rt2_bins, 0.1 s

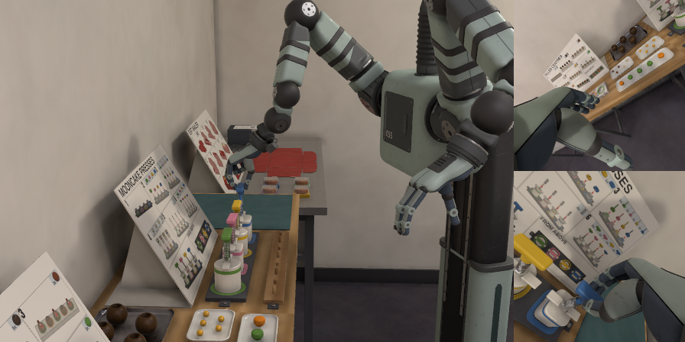R 465 -219 151, 2 0 -100, 92 -39 2, 14, tips 12 25 104, 19 51 106, 5 52 105, -9 36 47. L 308 472 272, 0 0 -100, -100 0 0, 81, tips 13 10 103, 18 -89 104, 3 -89 105, -11 -90 102. Base. Camera 805 1329 625, -23 -94 -26, -97 25 -2

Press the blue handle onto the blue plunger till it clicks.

0 128 128 125 128 128 128 255 128 128 128 128 128 128 128 128 128 128 128 128 128 128 128 128 128 128 0 128 128 128 128 128 128 128 128 128 128 128 128 128 128 128
